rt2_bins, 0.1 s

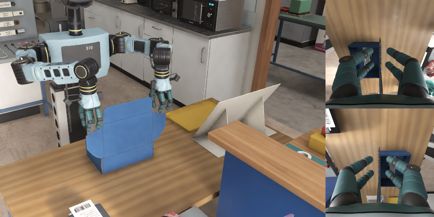R 598 -159 252, 2 0 -100, -100 0 -2, 28, tips 19 -22 131, 19 22 131, -19 22 131, -19 -22 131. L 597 157 251, 2 0 -100, 100 0 2, 28, tips 19 22 131, 19 -22 131, -19 -21 131, -19 21 131. Base. Camera 1657 -552 890, -74 50 -45, 55 84 3

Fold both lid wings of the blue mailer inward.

0 129 128 120 128 128 128 190 128 128 128 128 128 128 128 128 128 128 128 128 128 128 120 128 128 130 191 128 128 128 128 128 128 128 128 128 128 128 128 128 128 128
